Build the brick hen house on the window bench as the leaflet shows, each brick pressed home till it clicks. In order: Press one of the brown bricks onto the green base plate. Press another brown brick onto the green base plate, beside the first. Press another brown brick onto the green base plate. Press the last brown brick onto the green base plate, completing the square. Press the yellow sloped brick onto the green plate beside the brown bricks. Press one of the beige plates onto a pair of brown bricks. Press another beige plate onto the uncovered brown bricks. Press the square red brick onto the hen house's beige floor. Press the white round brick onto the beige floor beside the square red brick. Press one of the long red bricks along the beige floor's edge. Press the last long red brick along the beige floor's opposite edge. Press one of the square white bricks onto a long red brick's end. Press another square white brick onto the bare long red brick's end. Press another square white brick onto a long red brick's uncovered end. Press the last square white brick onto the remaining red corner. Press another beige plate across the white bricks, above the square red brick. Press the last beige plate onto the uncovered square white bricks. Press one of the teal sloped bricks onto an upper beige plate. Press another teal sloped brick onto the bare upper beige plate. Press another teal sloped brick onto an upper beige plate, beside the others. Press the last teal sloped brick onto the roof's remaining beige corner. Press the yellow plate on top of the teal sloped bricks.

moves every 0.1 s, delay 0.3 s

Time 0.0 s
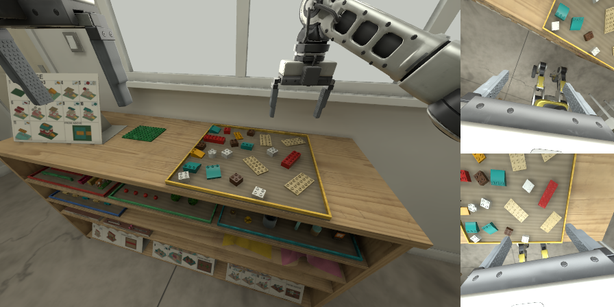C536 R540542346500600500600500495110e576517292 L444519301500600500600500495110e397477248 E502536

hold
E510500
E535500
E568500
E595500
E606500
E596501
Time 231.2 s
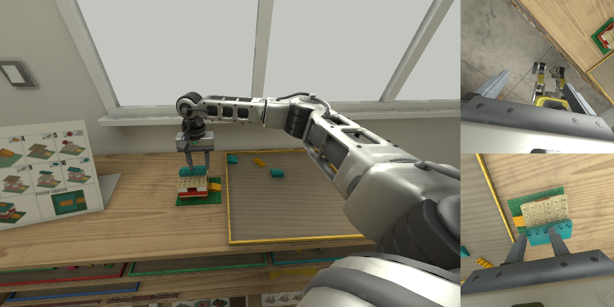C535 R469588350499600499400499493045e538535331 L408519257500600500584500554110e401477186 E467535

hold
R500500500501500500479
hold
hold
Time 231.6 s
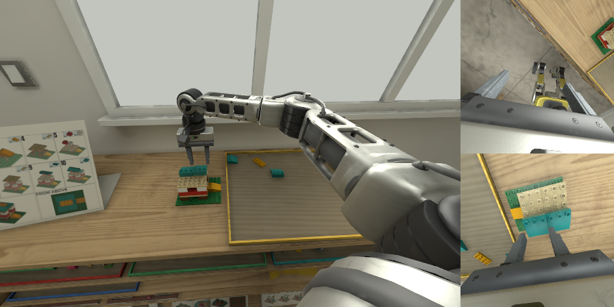C535 R469588355500600499400500493045e536535331 L408519257500600500584500554110e401477186 E467535

hold
R501501500
R500506500
R500511500
R500512500
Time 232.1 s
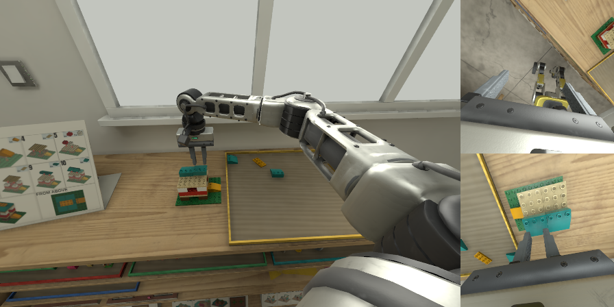C535 R469588355500600500400500493024e536535331 L408519257500600500584500554110e401477186 E467535

R500510500
R500510500
R500514500
R500517500
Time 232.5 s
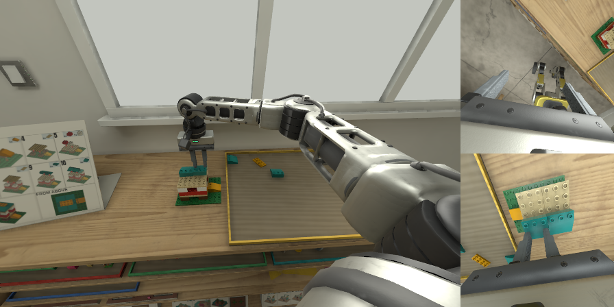C535 R469591355500600500400500493024e536536331 L408519257500600500584500554110e401477187 E467535

R500519500
hold
R500517500
R500510500
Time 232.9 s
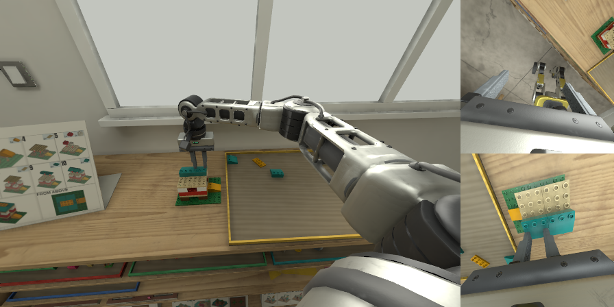C535 R468592356500600500400500493024e536537331 L408519257500600500584500554110e401477187 E467535

R500501500
R500495500
R500490500
R500491499
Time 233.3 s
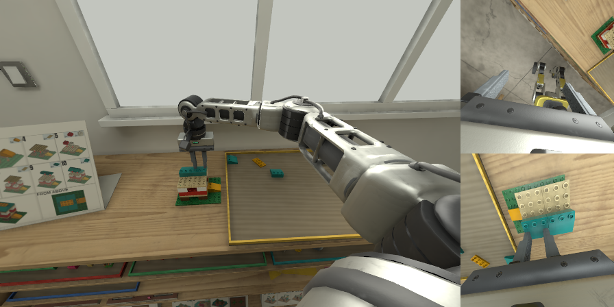C535 R469592356500600500400500493024e536537331 L408519257500600500584500554110e401477187 E467535

R500496500
hold
hold
hold
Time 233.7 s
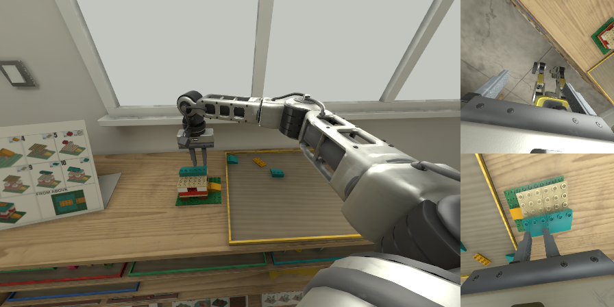C535 R469589355500600500400500493024e536535331 L408519257500600500584500554110e401477186 E467535

R500493496
R502485493
R511479492499500500500
R521478493498500500540
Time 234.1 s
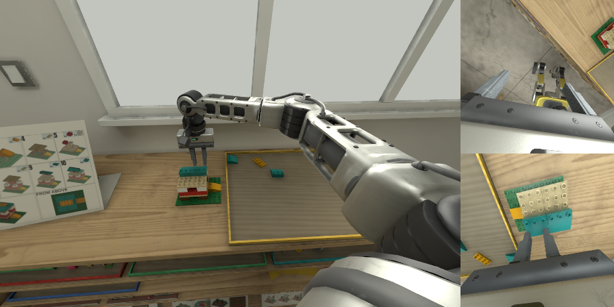C535 R469588355500600500400500493024e537535330 L408519257500600500584500554110e401477186 E467535

R535485500497501500500
R545495506496501500500
R550505509496502500500
R550512508495502499500
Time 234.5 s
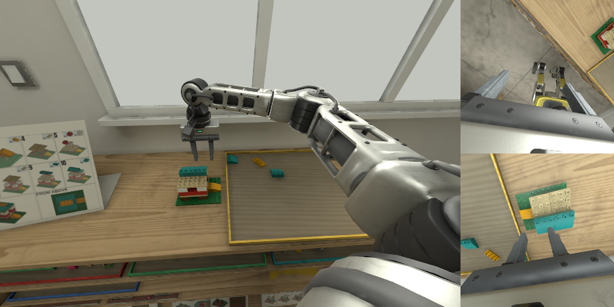C535 R478580352500600498400500494065e546532331 L408519257500600500584500554110e401477186 E467535

R549518506494502499500
R547522504494502499500
R546523504495502500500
R546524505495501500500
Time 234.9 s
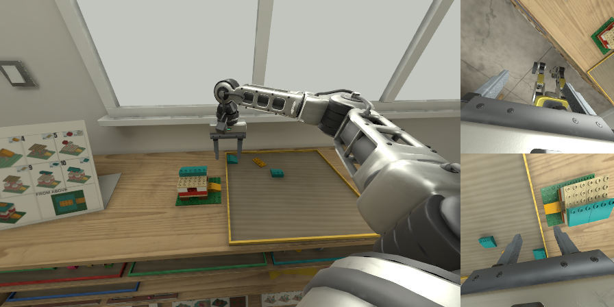C535 R499584355500600491400500497064e563535327 L408519257500600500584500554110e401477186 E467535

R546523507494501500500
R546522509494502499500
R545520513495502499500
R544518515496502500500
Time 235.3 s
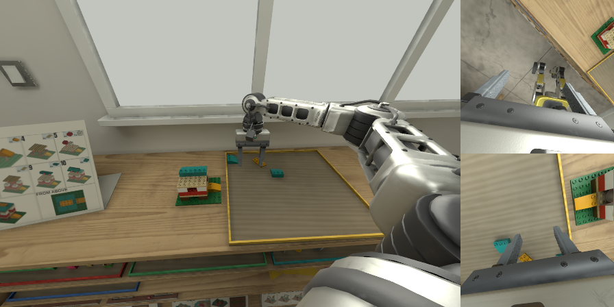C535 R520594358500598482400499499064e576538322 L408519257500600500584500554110e401477186 E467535

R538514515497501500500
R531511514498501500500
R523508511
R517505508499501500500
